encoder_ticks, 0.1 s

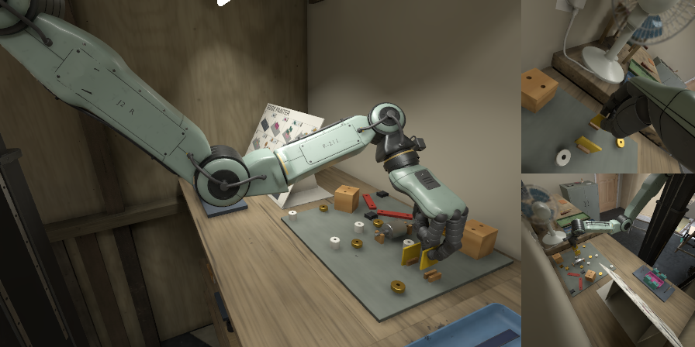R joints -7 35 72 -39 -96 70, 738 -45 909, 2 -5 -100, 32 -94 5, 0, tips 19 47 148, 30 65 150, 8 65 150, -13 50 70. Torso joints 669. Base. Camera 383 -501 1277, 6 93 -37, 99 -9 -7
1966,2442,2870,1604,961,2849,0,19,47,148,30,65,150,8,65,150,-13,50,70,669,0,0,2048

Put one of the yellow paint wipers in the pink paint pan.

1945,2393,3002,1617,936,2745,0,22,63,142,29,57,147,7,58,146,-13,51,68,668,0,0,2048
